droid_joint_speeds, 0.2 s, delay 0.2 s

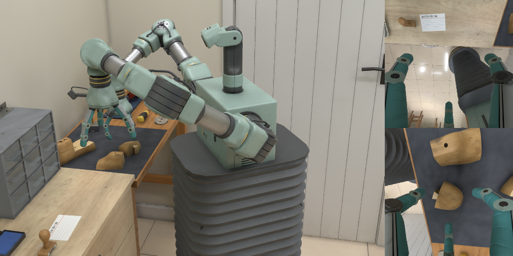R joints -4 114 -13 123 -89 74 -110, 305 -433 83, -6 14 -99, 38 -91 -15, 100, tips 0 -58 147, 50 29 146, -50 29 147. L joints 128 18 -97 86 -96 120 -62, 450 51 332, 0 0 -100, 0 -100 0, 142, tips 0 82 147, 71 -41 147, -71 -41 147. Torso joints 318. Base. Camera 657 1464 1001, -29 -86 -43, -94 33 -3

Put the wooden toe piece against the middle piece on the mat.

[0.01, 0.00, -0.02, 0.00, 0.00, 0.00, -0.08, 0.29, 0.000, 0.000, 0.000, 0.000, 0.000, 0.000, 0.000, 0.000, 0.000, 0.00, 0.00, 0.00, 0.00, 0.00, 0.00, 0.00, 0.00, 0.000, 0.000, 0.000, 0.000, 0.000, 0.000, 0.000, 0.000, 0.000, 0.000, 0.000, 0.000, 0.00]
